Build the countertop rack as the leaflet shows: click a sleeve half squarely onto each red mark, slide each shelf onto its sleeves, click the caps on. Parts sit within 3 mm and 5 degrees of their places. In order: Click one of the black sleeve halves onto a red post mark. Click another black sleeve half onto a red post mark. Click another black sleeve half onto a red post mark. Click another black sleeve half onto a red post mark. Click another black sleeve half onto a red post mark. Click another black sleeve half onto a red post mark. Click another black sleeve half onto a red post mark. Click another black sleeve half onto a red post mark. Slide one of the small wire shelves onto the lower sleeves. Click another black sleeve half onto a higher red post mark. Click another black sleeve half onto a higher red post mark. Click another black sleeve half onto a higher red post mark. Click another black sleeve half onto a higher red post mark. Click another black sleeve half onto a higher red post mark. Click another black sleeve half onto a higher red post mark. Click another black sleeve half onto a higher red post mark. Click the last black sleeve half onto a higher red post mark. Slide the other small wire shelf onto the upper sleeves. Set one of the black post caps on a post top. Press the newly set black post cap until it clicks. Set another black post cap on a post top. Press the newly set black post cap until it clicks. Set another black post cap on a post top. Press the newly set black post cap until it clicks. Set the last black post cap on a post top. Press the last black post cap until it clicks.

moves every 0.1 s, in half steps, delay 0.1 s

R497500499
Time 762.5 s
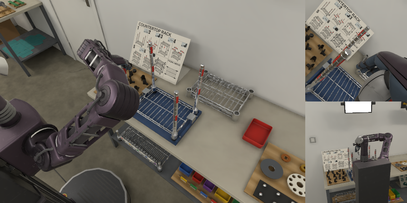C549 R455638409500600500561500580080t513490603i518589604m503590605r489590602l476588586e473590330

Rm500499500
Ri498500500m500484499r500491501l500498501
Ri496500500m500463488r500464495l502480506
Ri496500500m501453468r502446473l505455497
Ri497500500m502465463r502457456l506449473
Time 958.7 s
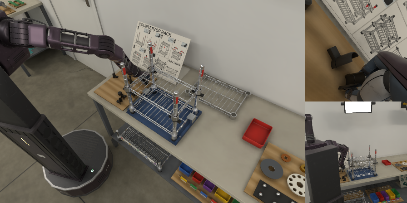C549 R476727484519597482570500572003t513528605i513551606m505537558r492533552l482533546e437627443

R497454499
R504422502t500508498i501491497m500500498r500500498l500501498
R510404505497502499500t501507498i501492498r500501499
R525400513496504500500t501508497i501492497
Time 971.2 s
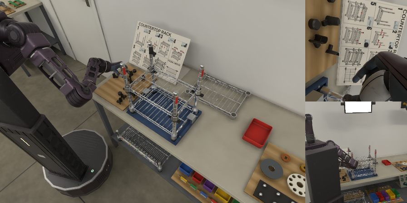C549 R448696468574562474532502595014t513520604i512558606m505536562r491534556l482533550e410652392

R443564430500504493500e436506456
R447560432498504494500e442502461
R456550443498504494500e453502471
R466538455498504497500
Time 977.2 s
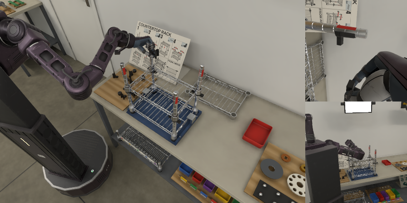C549 R496639442569561461551498586004t513527605i513549606m505538554r492536548l481535544e423627381

R612490468498520497500e538486544
R611502466496516498500
R609514463493512497500
R601522461493508497500
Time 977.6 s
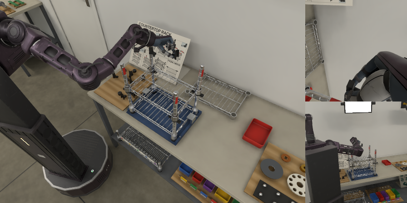C549 R519638435564560452561499579004t513527605i513549606m505538554r492536548l481535544e431623389

R584526465495506496500
R565522472
R535514484
hold
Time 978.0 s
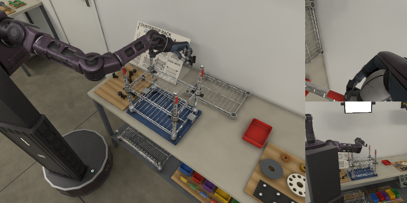C549 R535642429563558448564500577004t513527605i513549606m505538554r492536548l481535544e436617397

R497502499497500499500t500508498
R496500500t500505498i501494498m500499501
Rm500499502r500499501l501500501
R501514497r500499502l501499502
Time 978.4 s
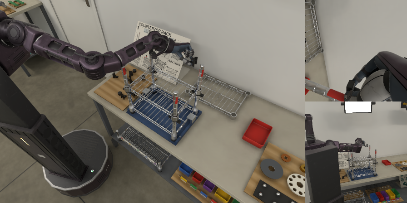C549 R536642428563557448564500577004t512526605i513549605m505537554r492536548l481535544e437617398

R506540494499502498500t500506499i501495499m500500502
R514554489
R521550484499502498500
R520532483
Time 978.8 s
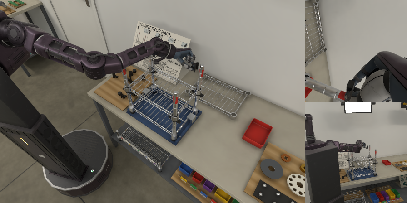C549 R538650427563556447565500576004t512526605i514549606m505537556r492535550l482534545e437618399

R516514485
R510500486498500501500
R508498487497498502500
R508498490495498503500t501506499
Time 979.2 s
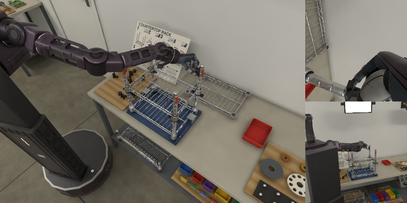C549 R542653423563556446565501576004t512527605i514549606m505537557r492535550l482534545e439616403

R505498490493498504500r500500501e513474516
R507498488i500494498e510476515
R507500486496500505500t499507498i501493498e509482518
R509502485t498508497i501492497r500500499
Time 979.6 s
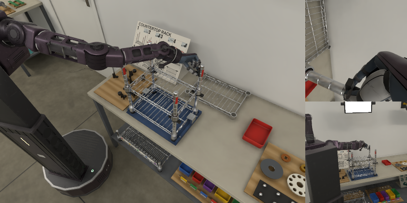C549 R544653423562556445563505577004t515526605i514549606m505537557r492535551l482534546e441612406

R510502482t497509497i501492497m500500499r500500498l500501499
R511500481t497510497i501492497m500500498
Rt498511497r500501498l500501499
Rm500500498l500501499
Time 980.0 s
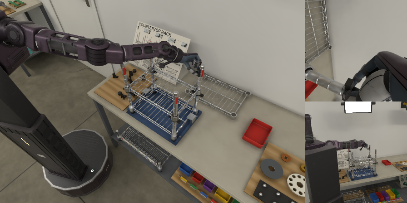C549 R544653423561557445563506577005t517525605i515548605m505537555r492535549l482534545e442610409

hold
hold
R500506486
R495504492502502496500t496510498i499493498
R489506498506502494500e489510472
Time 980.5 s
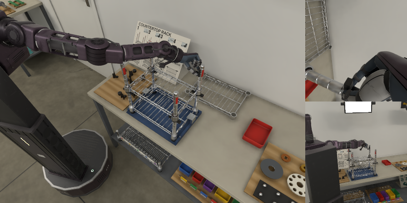C549 R544653423561557445563506577004t517525605i515548605m505537554r492536548l482535544e442610408

R487504501507504493500l500499500e489516476
R484502505506502494500t499508498m500500501e489518479
R482500509502502496500e492516484
R484498508t502507498e495508489
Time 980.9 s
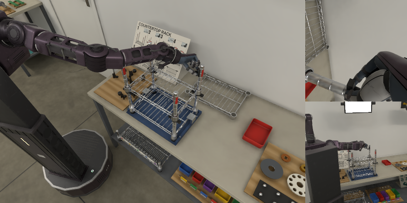C549 R543653423563557446565501576003t513527605i513550606m505537554r492536548l482534544e440613403

Ri501491497e498502497
Rt503506498r500500501
hold
hold
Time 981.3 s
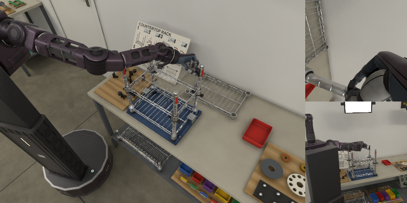C549 R542653424563556446565500576003t513528604i513550606m505537555r492536549l481534544e439614402

R473492520t502505499i501492498
R451484534501500502500t501502499i500497499
R428476540504500502500t500499500i500501500
R416472535508502505500t499494500i499508500m500500501l500500501
